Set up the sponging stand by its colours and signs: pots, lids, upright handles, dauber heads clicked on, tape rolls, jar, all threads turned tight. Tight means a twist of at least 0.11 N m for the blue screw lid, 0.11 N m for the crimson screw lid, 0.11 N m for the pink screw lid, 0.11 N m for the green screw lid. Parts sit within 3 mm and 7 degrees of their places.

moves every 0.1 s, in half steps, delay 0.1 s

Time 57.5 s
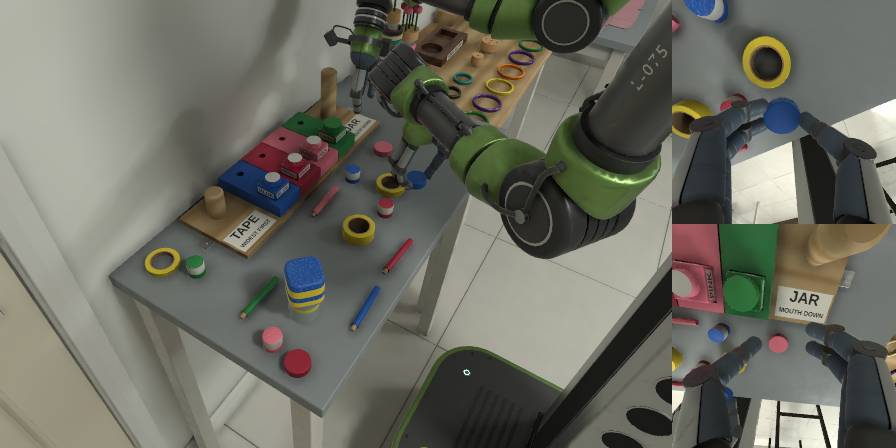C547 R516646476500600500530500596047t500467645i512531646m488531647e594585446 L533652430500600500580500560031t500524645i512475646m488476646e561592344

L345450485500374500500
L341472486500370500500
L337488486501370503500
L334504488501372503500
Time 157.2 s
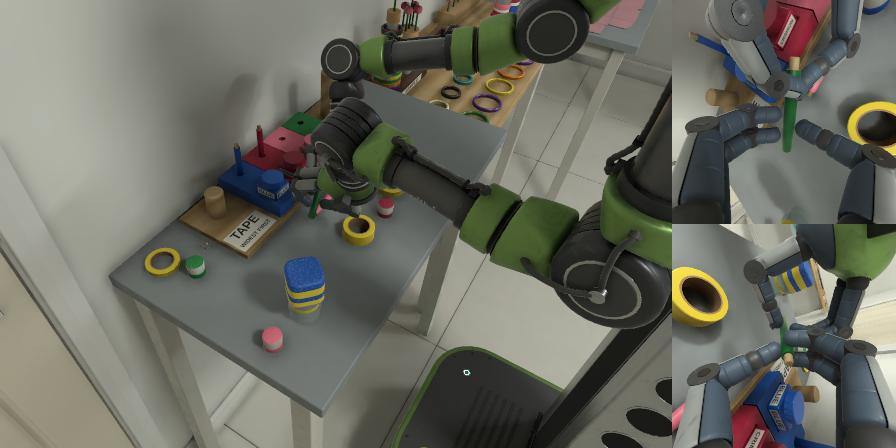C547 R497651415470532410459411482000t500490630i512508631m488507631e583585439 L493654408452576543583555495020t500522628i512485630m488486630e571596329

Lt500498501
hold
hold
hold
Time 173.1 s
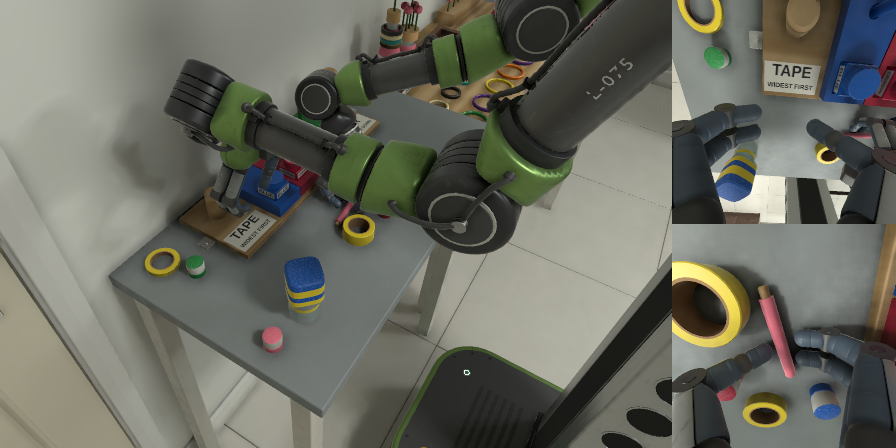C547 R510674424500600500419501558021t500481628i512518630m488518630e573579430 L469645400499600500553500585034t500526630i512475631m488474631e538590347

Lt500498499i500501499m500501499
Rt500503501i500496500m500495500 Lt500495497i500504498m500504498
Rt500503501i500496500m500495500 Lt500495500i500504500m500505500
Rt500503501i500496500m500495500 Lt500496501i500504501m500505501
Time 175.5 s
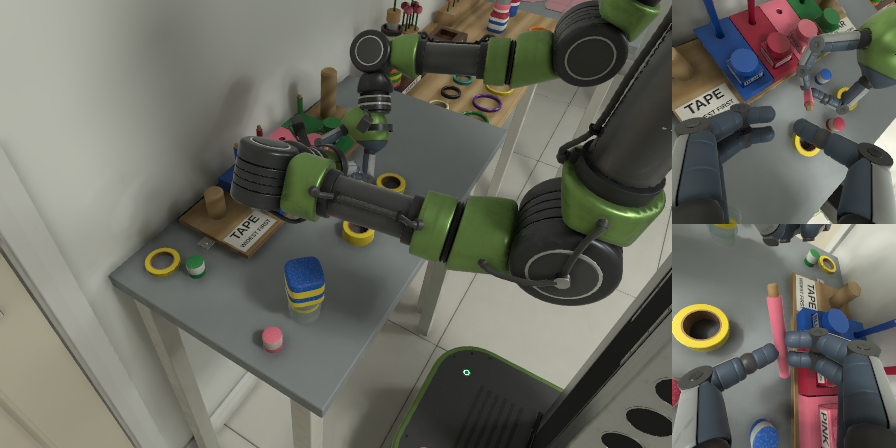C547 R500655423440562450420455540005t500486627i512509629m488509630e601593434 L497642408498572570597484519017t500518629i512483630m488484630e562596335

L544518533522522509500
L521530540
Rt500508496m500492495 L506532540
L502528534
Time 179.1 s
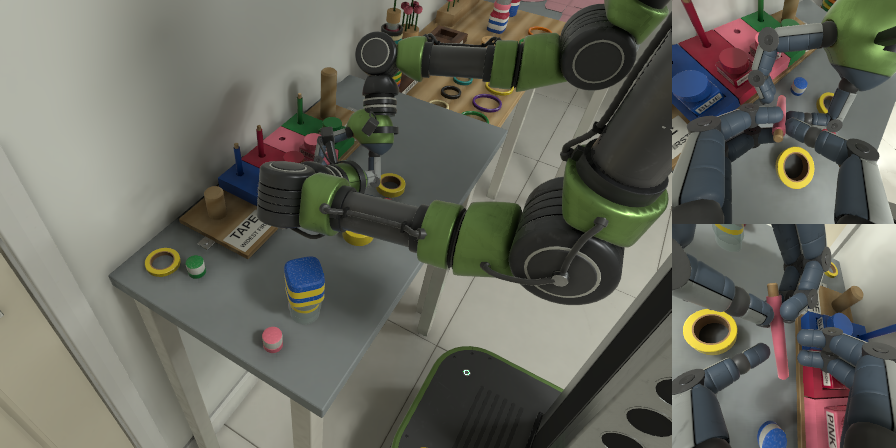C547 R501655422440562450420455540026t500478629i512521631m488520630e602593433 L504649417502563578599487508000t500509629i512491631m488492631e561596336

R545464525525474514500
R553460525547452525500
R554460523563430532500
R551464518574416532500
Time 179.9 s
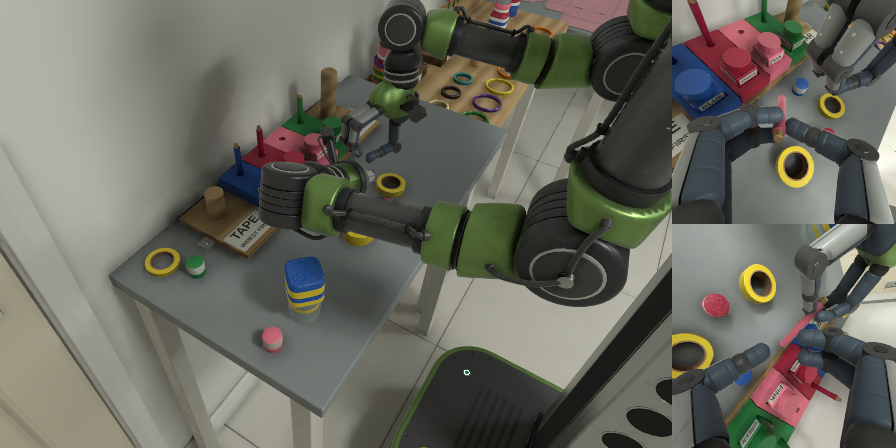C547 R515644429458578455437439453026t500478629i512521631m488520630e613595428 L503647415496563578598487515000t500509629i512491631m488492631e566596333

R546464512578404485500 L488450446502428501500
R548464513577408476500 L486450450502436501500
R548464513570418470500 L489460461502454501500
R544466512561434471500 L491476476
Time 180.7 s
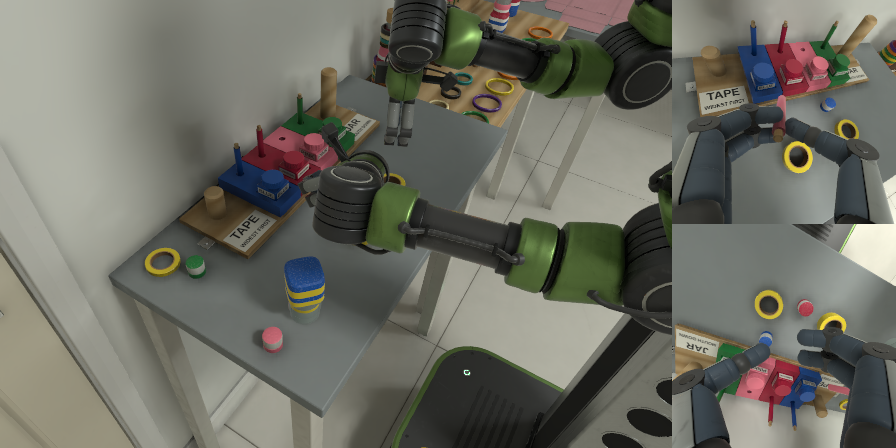C547 R529635433499600499496499400026t500478629i512521631m488520630e613595425 L498638405463563568581487556000t500509629i512491631m488492631e585594326

hold
hold
R502500501
R502510501e498510499 L503510499e500510500
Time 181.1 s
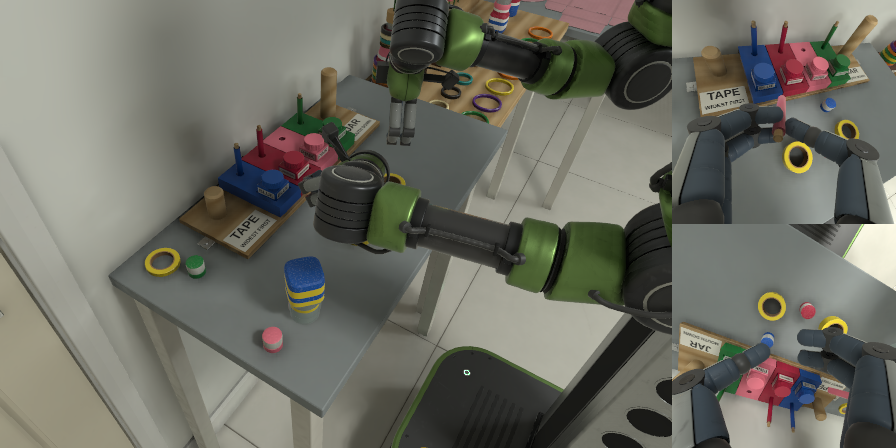C547 R529635433500600500496500400026t500478629i512521631m488520630e613595425 L498638405463563568581487557000t500509629i512491631m488492631e585594326

R502526501e498526499 L503526499e500526500
R502544501e500542500 L502544501e500542500
R502556501e500552500 L502556501e500552500
R502560501e500556500 L502560501e500556500
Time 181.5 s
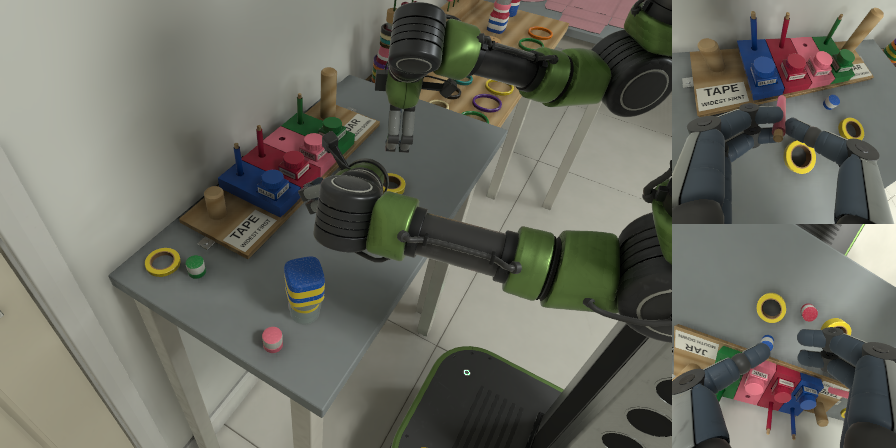C547 R529643433500600500496500400026t500478629i512521631m488520630e613601425 L498645405463563568581487557000t500509629i512491631m488492631e585600326

R503554499e500556500 L503554499e500556500
R503540499e498548499 L503538499e503548499
R503520499
hold
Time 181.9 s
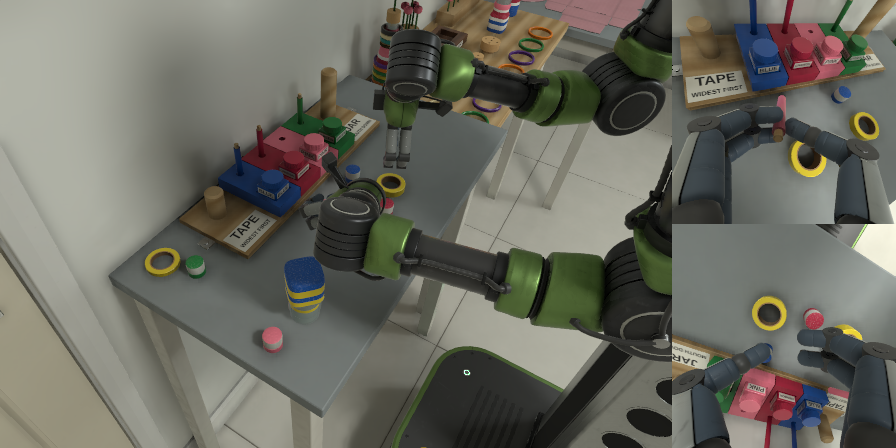C547 R529649433500600500496500400026t500478629i512521631m488520630e613609425 L498651405463563568581487557000t500509629i512491631m488492631e585608326

hold
hold
R534486504501492504500 L498482512497512522500
R570470511501484509500 L492464525491526548500
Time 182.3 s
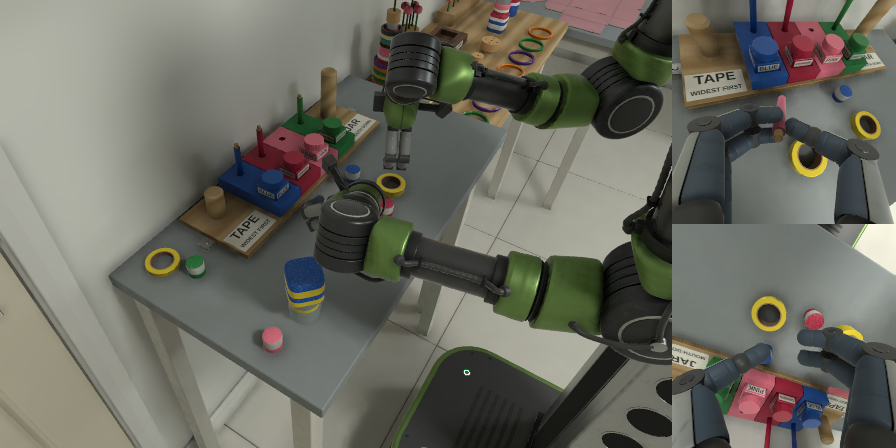C547 R530649433499600500497500400026t500478629i512521631m488520630e614609425 L498651405462562569582489555000t500509629i512491631m488492631e585608326

R615452519501472517500 L487450542483542574500
R641440525501464523500 L483446553478554591500
R637438524502466521500 L478454564473564600500
R615446519501472517500 L474468569468572601500
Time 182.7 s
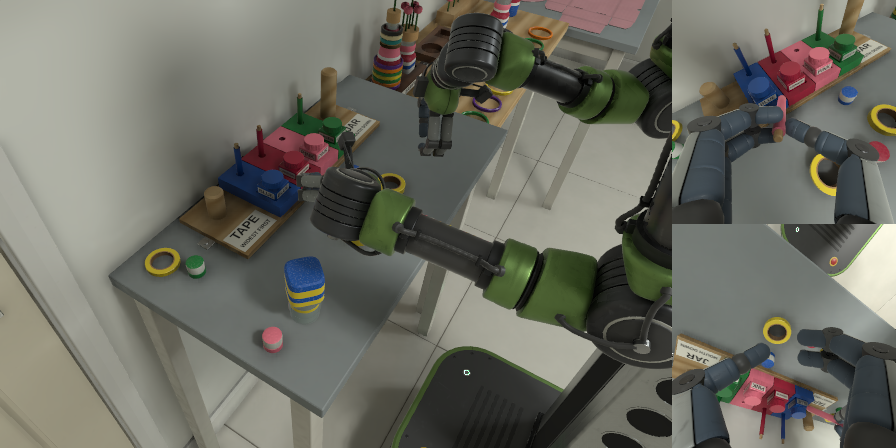C547 R550640437489599499514501401026t500478629i512521631m488520630e641609427 L495643413455551574589535530000t500509629i512491631m488492631e580609326

R572466512 L471482573464576600500
R536484505501492504500 L467490571461578597500
L468496570458580594500
R503498499 L468496570455582591500
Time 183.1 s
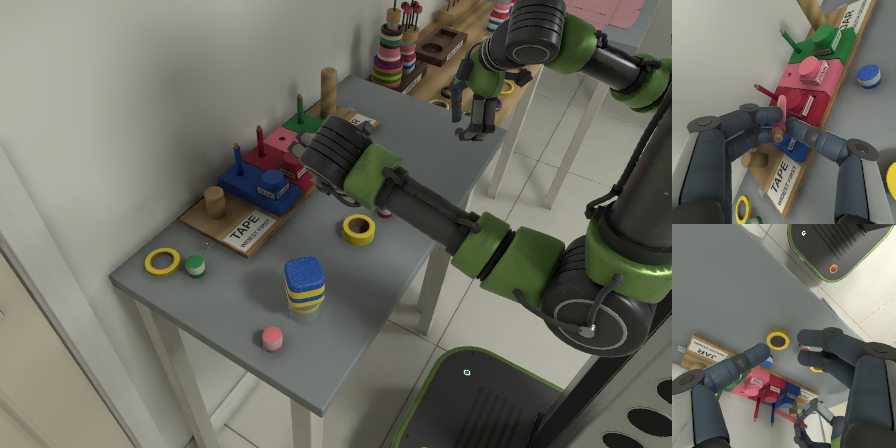C547 R558636438484599499521502402026t500478629i512521631m488520630e653606428 L490641425464544582558580484000t500509629i512491631m488492631e569610331

L470496570452586588500
L472494571446586584500
L472496571442588578500
L471496573437588575500
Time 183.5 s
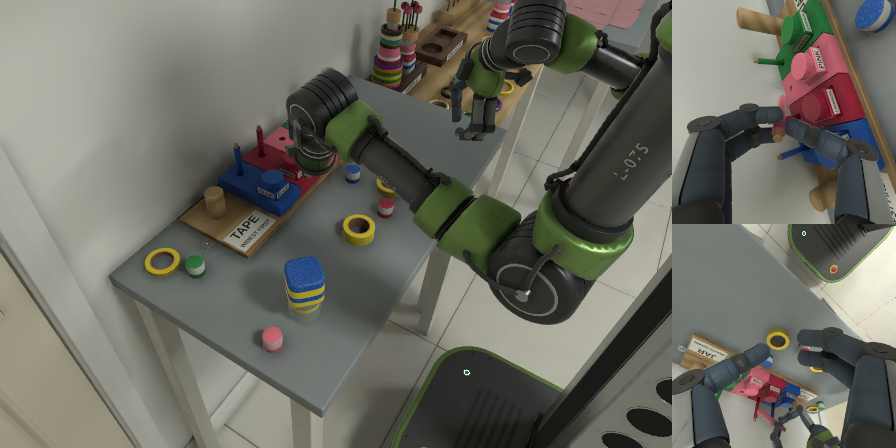C547 R558636438484599499521502402026t500478629i512521631m488520630e653606428 L485641437481554582499583445000t500509629i512491631m488492631e557609342

L470494576430588568500
L469494580424586562500
L467492586415584551500
L466492588410580541500
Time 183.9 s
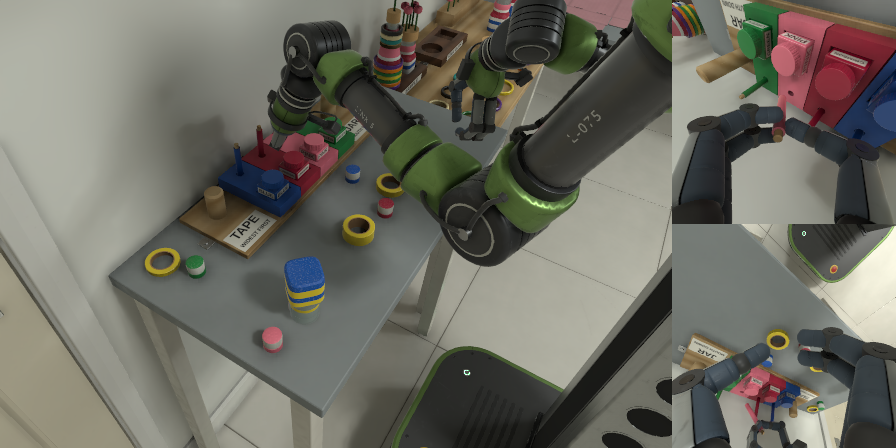C547 R558636438484599499521502402026t500478629i512521631m488520630e653606428 L480641450494580560442546433000t500509629i512491631m488492631e546603361

L470492581413568525500
L477492568421554513500
L483496555429542505500
L487508540443530501500
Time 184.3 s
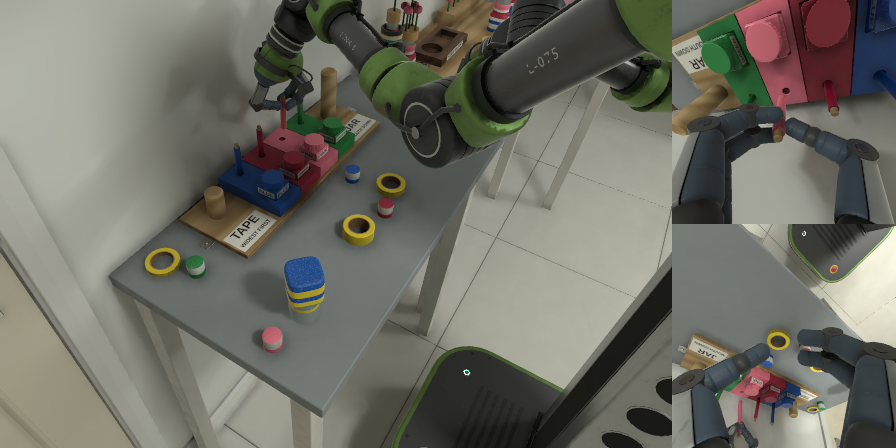C547 R558636439484599499521502402026t500478629i512521631m488520630e653606428 L475641461498598518417509445000t500509629i512491631m488492631e535586386

L494520525460522500500
L499520510477512499500
hold
hold
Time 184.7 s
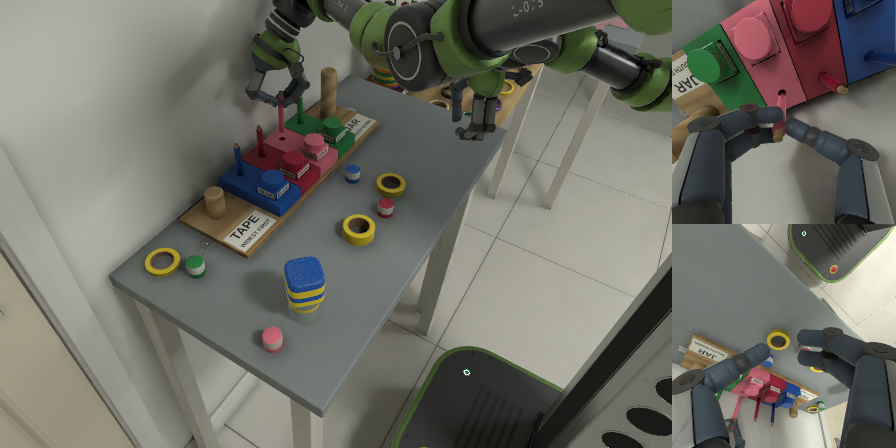C547 R558636439484599499521502402026t500478629i512521631m488520630e653606428 L475644465500600500412500453000t500509629i512491631m488492631e531574398

hold
hold
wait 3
L499498496
hold
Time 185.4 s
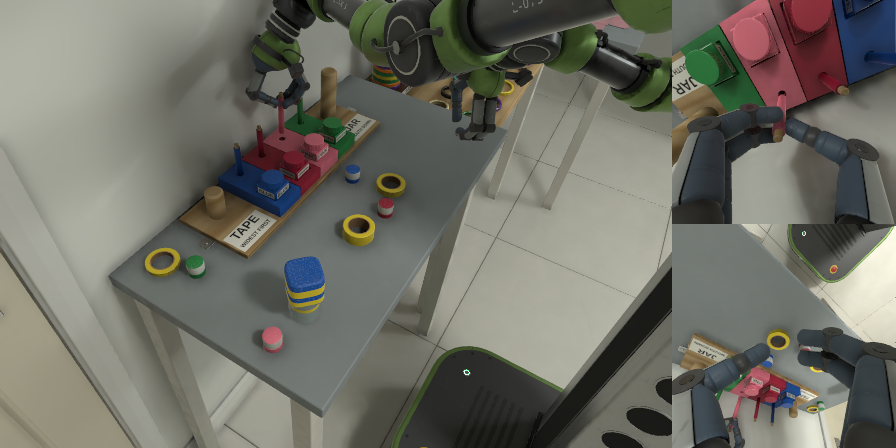C547 R558636439484599499521502402026t500478629i512521631m488520630e653606428 L474644465500600500412500453000t500509629i512491631m488492631e531574398

hold
hold
L501500496
L501504496
L503508497
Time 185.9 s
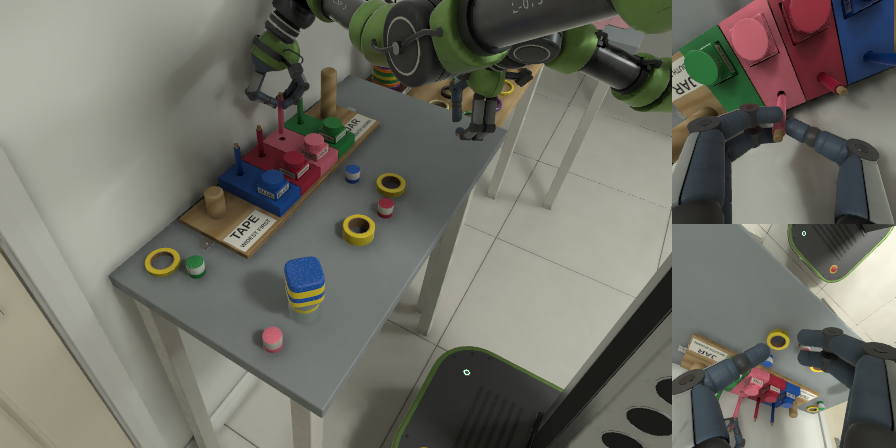C547 R558636439484599499521502402026t500478629i512521631m488520630e653606428 L474644464500600500412500453000t500509629i512491631m488492631e531574398

L503510499
L503512499
L501512498
L501512496
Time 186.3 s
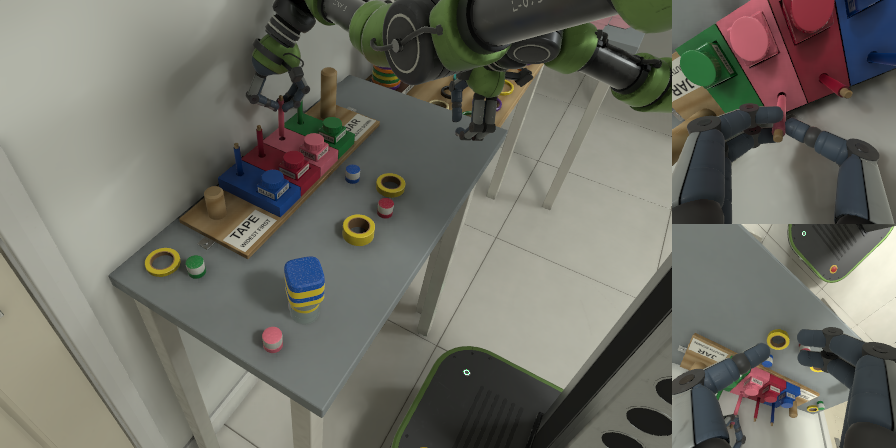C547 R558636439484599499521502402026t500478629i512521631m488520630e653606428 L475647464500600500412500453000t500509629i512491631m488492631e531573398

L501510496
L501510496
L501516496
L501520496
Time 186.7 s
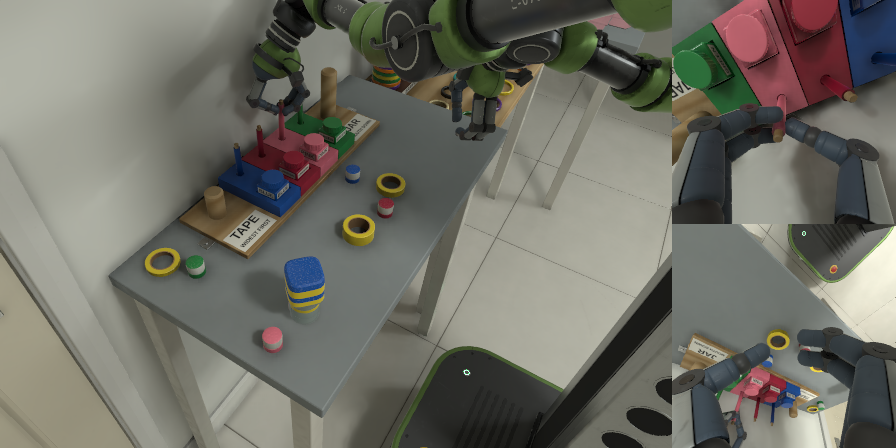C547 R558636439484599499521502402026t500478629i512521631m488520630e653606428 L474649464500600500412500453000t500509629i512491631m488492631e531572399

L499524496
L499522497
L499516497
hold
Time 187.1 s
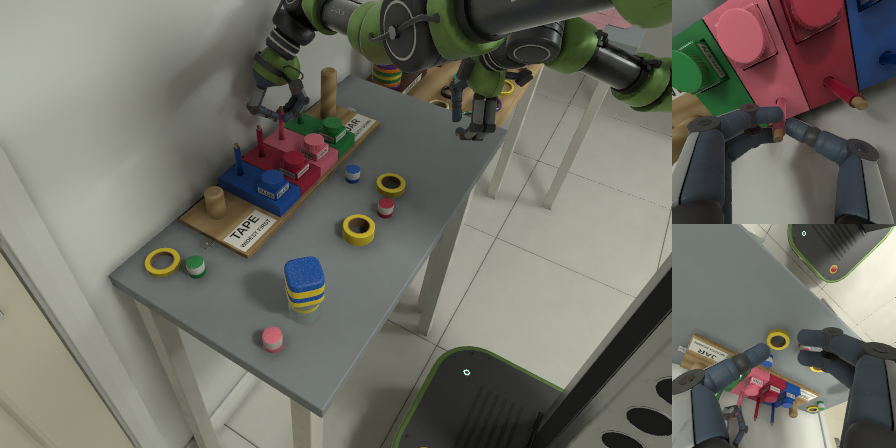C547 R558636439484599499521502402026t500478629i512521631m488520630e653606428 L474653464500600500412500453000t500509629i512491631m488492631e530569401

hold
hold
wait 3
Lt500499500i500501500
Lt500501500i500501500m500501500
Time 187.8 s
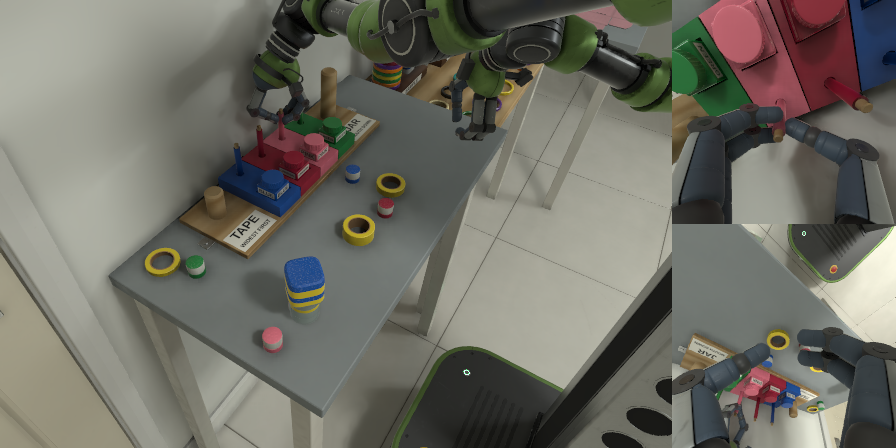C547 R558636439484599499521502402026t500478629i512521631m488520630e653606428 L474653464500600500412500453000t500509630i512490631m488492631e530569401

Lt500502500i500498500m500498500
Lt500503500i500497500m500497500
Lt500504500i500496500m500495500
Lt500508500i500492500m500491500
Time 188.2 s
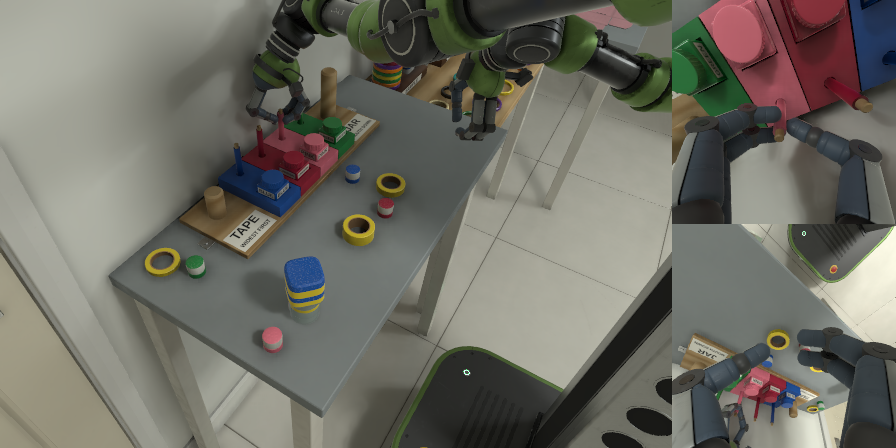C547 R558636439484599499521502402026t500478629i512521631m488520630e653606428 L474653464500600500412500453006t500512630i512488631m488490631e530569401

Lt500512500i500488500m500487500
Li500491500
hold
hold
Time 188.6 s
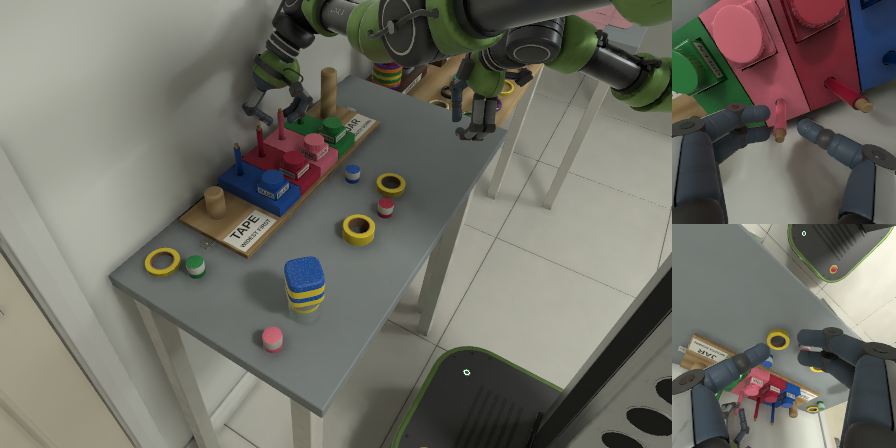C547 R558636439484599499521502402026t500478629i512521631m488520630e653606428 L474653464500600500412500453029t500523630i512477631m488478631e530569401

hold
hold
hold
hold
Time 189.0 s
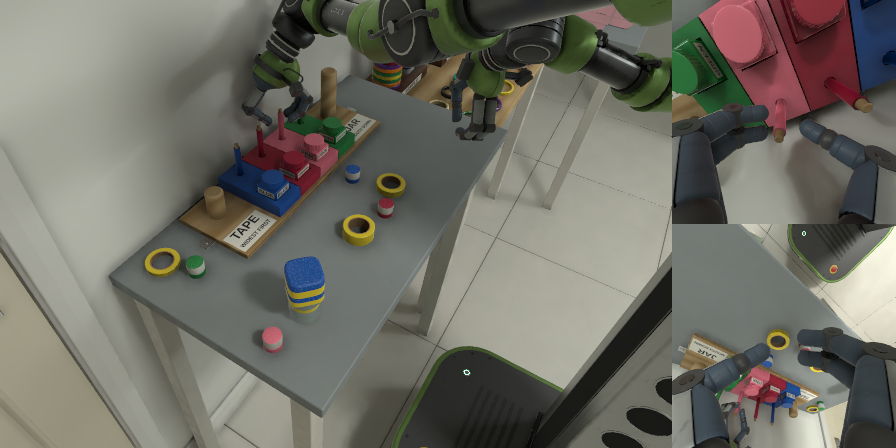C547 R558636439484599499521502402026t500478629i512521631m488520630e653606428 L474653464500600500412500453030t500524630i512477631m488477631e530569401

L504484495
L505460491
L520448469500484500500
L546456435500458500500
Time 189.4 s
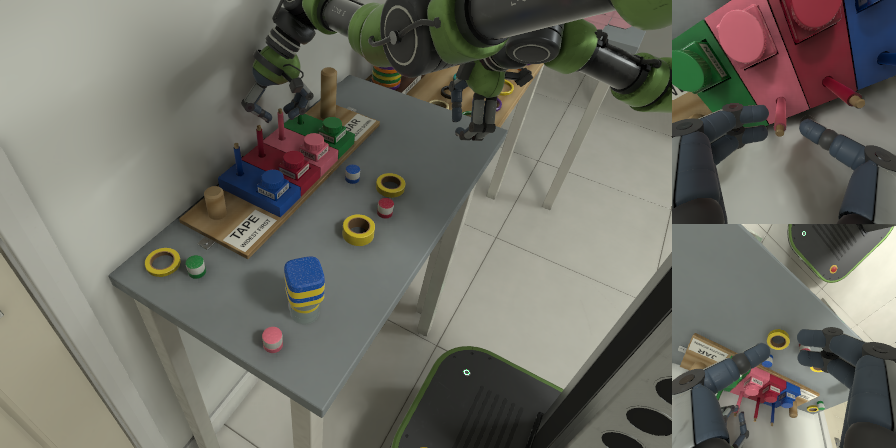C547 R558636439484599499521502402026t500478629i512521631m488520630e653606428 L475649463499600500413500451030t500524630i512477631m488477631e531574398

L562472410500448500500
L564486409500460500500
L549494430
L530498457
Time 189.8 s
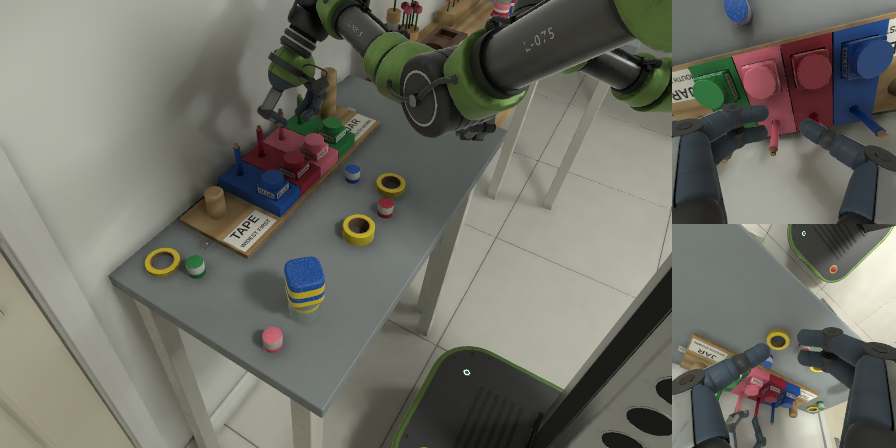C547 R559636438484599499521502402026t500478629i512521631m488520630e653606428 L485645449499600501426500432030t500524630i512477631m488477631e539588386

hold
L504500493
hold
hold
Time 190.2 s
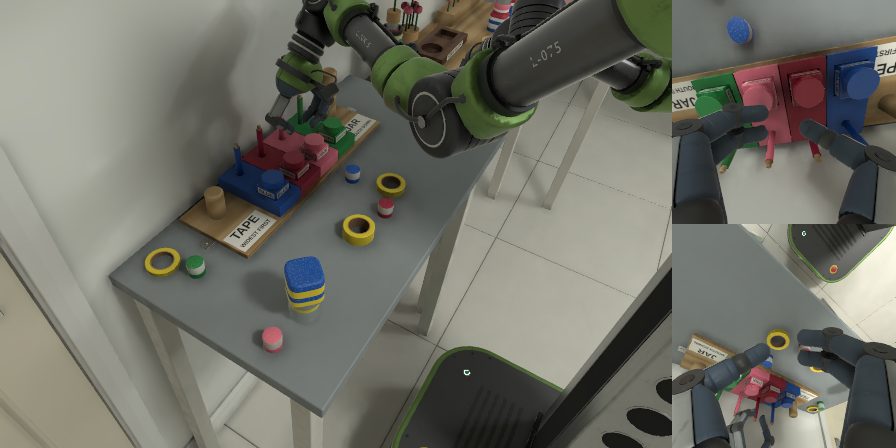C547 R558636439484599499521502402026t500478629i512521631m488520630e653606428 L486645448499600500427500432030t500524630i512477631m488477631e540590384

hold
Lt500507506i500494506m500494506
Lt500523515i500478515m500479515
Lt500540516i500461516m500461516
Lt500539510i500458509m500458509
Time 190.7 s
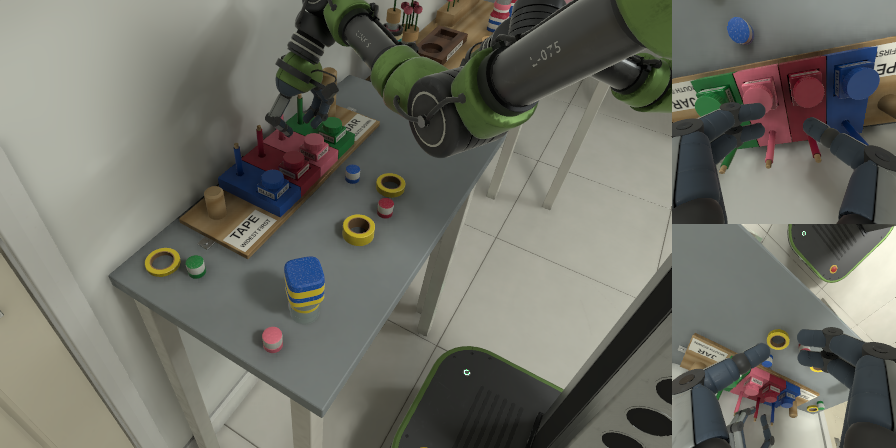C547 R558636438484599499521502402026t500478629i512521631m488520630e653606428 L486645448499600500427500432073t500546644i512456646m488456645e540590384

hold
Lt500514498i500486498m500486498
hold
Lt500504499
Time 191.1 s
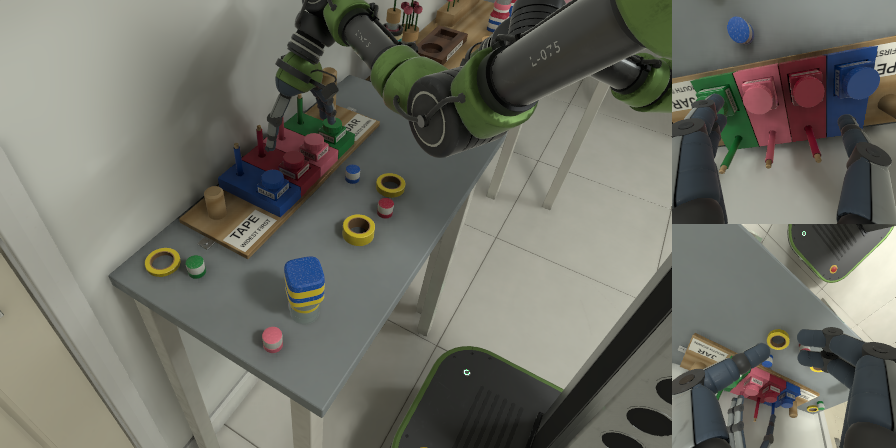C547 R558636439484599499521502402026t500478629i512521631m488520630e653606428 L486645448499600500427500432126t500573646i512427647m488427647e540590384

Lt500497500i500504500m500504500
L505498497t500488500i500512500m500512500
L512498495500502500500i500512500m500512500
L518498495500506500500t500490499i500511499m500511499
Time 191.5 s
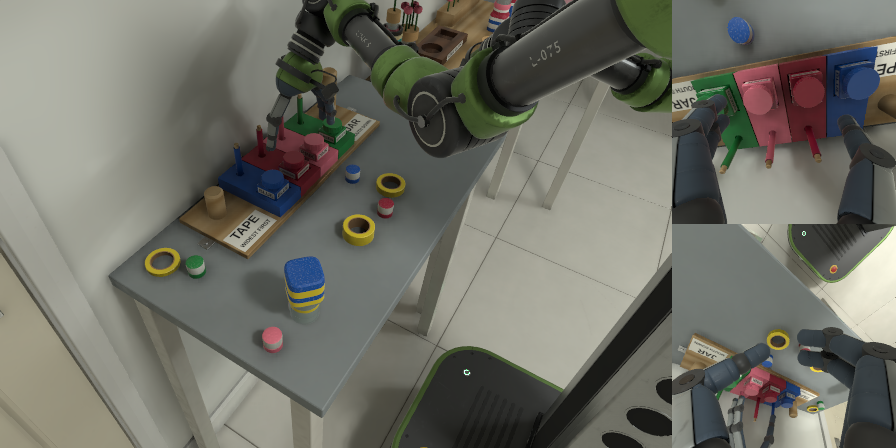C547 R558636439484599499521502402026t500478629i512521631m488520630e653606428 L487645448499600500426500432108t500563646i512438647m488439647e540590384

L523498495500508500500t500490500i500511500m500511500
L527500494500510500500t500489500i500511500m500512500
L530500493500510500500t500488500i500512500m500512500
L533500494500514500500t500489500i500511500m500512500
